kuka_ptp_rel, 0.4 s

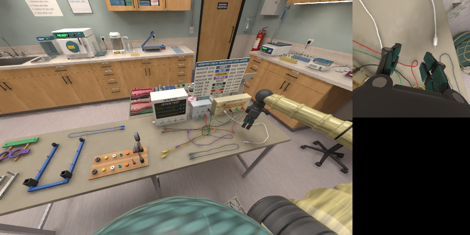R joints 146 95 30 104 -94 -86 -29, 568 -687 911, 3 2 -100, -65 76 0, 58. Torso joints 660. Base. Head -16 42. Camera 131 -34 1515, 72 -20 -67, -28 -96 -1

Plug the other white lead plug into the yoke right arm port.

PTP_REL {A1 -6.84, A2 12.49, A3 12.12, A4 7.70, A5 -7.30, A6 -8.30, A7 -22.23}
